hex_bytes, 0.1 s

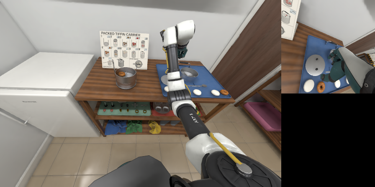R 241 306 584, 2 100 -2, 45 1 89, 41, tips 15 8 125, 15 85 125, 6 43 74, -10 40 66, -22 39 60. Base. Head -25 40. Camera 507, 4 74 68, 100 -6 0

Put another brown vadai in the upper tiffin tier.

6F186185E7FF77581190D800800800800800800800800800800800800800800800800800800800800
